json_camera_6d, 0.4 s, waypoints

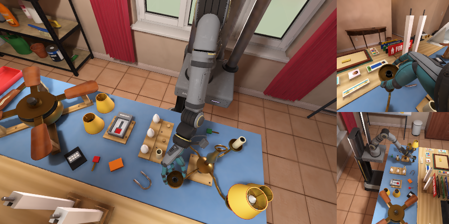R 22 226 527, 19 95 23, -94 25 -25, 34, tips 13 7 105, 13 71 106, 6 38 53. Base. Camera 1511, 6 -55 -83
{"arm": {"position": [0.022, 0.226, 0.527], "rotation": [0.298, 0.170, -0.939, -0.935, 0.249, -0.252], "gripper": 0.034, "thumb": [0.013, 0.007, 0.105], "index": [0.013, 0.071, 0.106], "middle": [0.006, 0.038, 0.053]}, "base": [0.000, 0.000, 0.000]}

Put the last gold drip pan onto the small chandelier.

{"arm": {"position": [0.022, 0.236, 0.540], "rotation": [0.323, 0.302, -0.897, -0.934, 0.251, -0.252], "gripper": 0.019, "thumb": [0.013, 0.021, 0.104], "index": [0.014, 0.057, 0.105], "middle": [0.006, 0.037, 0.053]}, "base": [0.000, 0.001, 0.000]}
